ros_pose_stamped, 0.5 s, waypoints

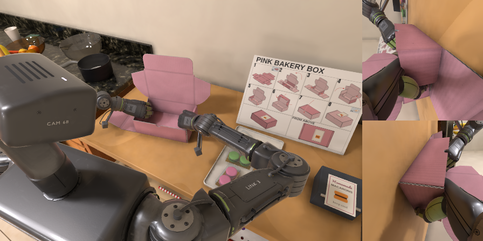R 551 -35 27, 71 5 -70, -6 100 1, 12, tips 17 31 124, 21 57 124, 4 59 124, -13 59 121, -27 59 109. L 549 190 23, 71 -5 -70, 8 100 1, 0, tips 14 -42 122, 16 -55 125, 3 -52 124, -12 -49 122, -27 -52 109. Base. Camera -79 -309 714, 64 33 -69, 40 -92 -7
right_pose: {position: {x: 0.5511, y: -0.0354, z: 0.0271}, orientation: {x: -0.028, y: 0.923, z: 0.015, w: 0.384}}
right_gripper: {position: 0.0119}
right_thumb: {thumb_x: 0.0171, thumb_y: 0.0308, thumb_z: 0.1241}
right_index: {index_x: 0.0208, index_y: 0.0569, index_z: 0.1236}
right_middle: {middle_x: 0.0043, middle_y: 0.0586, middle_z: 0.1242}
right_ring: {ring_x: -0.0125, ring_y: 0.0592, ring_z: 0.1212}
right_little: {little_x: -0.0272, little_y: 0.0591, little_z: 0.1091}
left_pose: {position: {x: 0.5491, y: 0.1895, z: 0.0235}, orientation: {x: 0.037, y: 0.921, z: -0.012, w: 0.388}}
left_gripper: {position: 0.0000}
left_thumb: {thumb_x: 0.0140, thumb_y: -0.0420, thumb_z: 0.1223}
left_index: {index_x: 0.0163, index_y: -0.0551, index_z: 0.1247}
left_middle: {middle_x: 0.0033, middle_y: -0.0525, middle_z: 0.1244}
left_ring: {ring_x: -0.0120, ring_y: -0.0493, ring_z: 0.1215}
left_little: {little_x: -0.0274, little_y: -0.0516, little_z: 0.1091}
base: {forward: 0.0000, left: 0.0000, turn_left: 0.000}

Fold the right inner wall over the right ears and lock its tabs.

right_pose: {position: {x: 0.5505, y: -0.0402, z: 0.0271}, orientation: {x: -0.033, y: 0.945, z: 0.005, w: 0.327}}
right_gripper: {position: 0.0701}
right_thumb: {thumb_x: 0.0154, thumb_y: 0.0044, thumb_z: 0.1247}
right_index: {index_x: 0.0209, index_y: 0.0884, index_z: 0.1250}
right_middle: {middle_x: 0.0042, middle_y: 0.0890, middle_z: 0.1255}
right_ring: {ring_x: -0.0126, ring_y: 0.0894, ring_z: 0.1218}
right_little: {little_x: -0.0277, little_y: 0.0879, little_z: 0.1091}
left_pose: {position: {x: 0.5444, y: 0.2009, z: 0.0340}, orientation: {x: 0.012, y: 0.938, z: -0.002, w: 0.347}}
left_gripper: {position: 0.0149}
left_thumb: {thumb_x: 0.0143, thumb_y: -0.0304, thumb_z: 0.1229}
left_index: {index_x: 0.0153, index_y: -0.0654, index_z: 0.1242}
left_middle: {middle_x: 0.0030, middle_y: -0.0658, middle_z: 0.1250}
left_ring: {ring_x: -0.0123, ring_y: -0.0637, ring_z: 0.1220}
left_little: {little_x: -0.0273, little_y: -0.0649, little_z: 0.1090}
base: {forward: 0.0000, left: -0.0001, turn_left: 0.000}
